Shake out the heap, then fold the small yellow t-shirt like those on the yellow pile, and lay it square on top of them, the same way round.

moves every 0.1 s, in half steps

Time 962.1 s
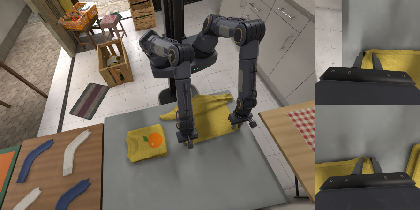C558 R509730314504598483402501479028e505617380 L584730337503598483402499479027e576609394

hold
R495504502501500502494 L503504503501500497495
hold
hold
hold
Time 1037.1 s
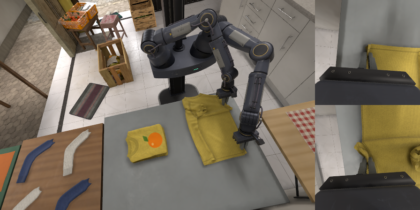C558 R576730379505597476402500479004e542616438 L585730306508593463402499478003e602641395

L493498499
R489504500 L494500501
R489502500500500500500 L492498501
R489502500 L494498501
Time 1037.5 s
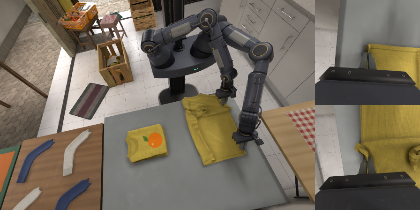C558 R575729379505597476402500479003e542615438 L584730305508593463402499478003e601641394

hold
hold
hold
R495494502500498496500 L498492501499500498500
R493482503500498491500 L496486502498500496500
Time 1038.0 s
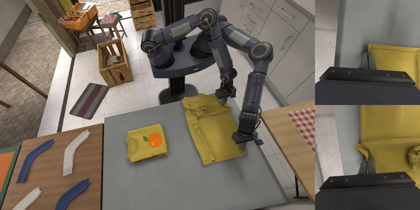C558 R575729379506597476402501478003e541614437 L584729305508593463402500478003e601641394

R492470501501496487500 L494478501498498495500
R489460500500496485500 L494474501498498495500
R484456498500496480500 L491470500499498494500
R479458498500496480500 L489472500499496492500
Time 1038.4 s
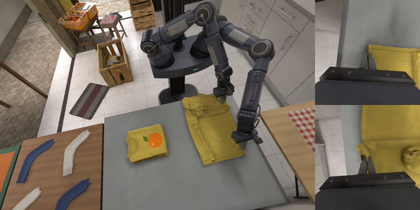C558 R573723379515596477403510476003e535603431 L583725305511592462403502478003e599637394

R474462496500494480500 L484474498499496492500
R471466498500494480500 L484476498499496492500
R465470496502494479500 L481480497498496490500e479492492
R465476496502494479500 L479484498498496490500
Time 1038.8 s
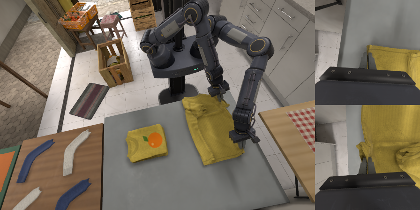C558 R567715378531592478407525472003e521592416 L580720304518590461404508474003e595633393

R463480495500494480500 L479486496500496489500
R461482496500494480500 L479488496500496489500
R460488494500492480500 L477492497500496489500
R458492495500492480500 L477496497498494490500
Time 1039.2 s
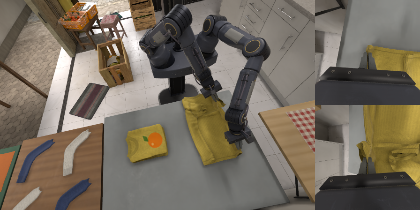C558 R559712376545587480413537468003e500590396 L576718303526589461405515472003e589632391

R460498494502494479500 L477498497498494490500
R458502495502494479500 L478500499500496489500
R460506494500494480500 L477502497500496489500
R461512496499494483500 L477508497499494487500
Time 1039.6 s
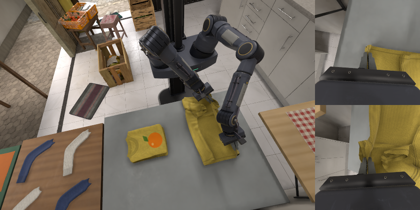C558 R551712375557580482420549464003e477598379 L571718302533586462408521468003e582632388

R463518497497496488500 L481512497498492486500
R465526496496498491500 L481516497498492486500
R471532498496498495500 L485520500500492485500
R478536499497498497500 L487522501500492485500
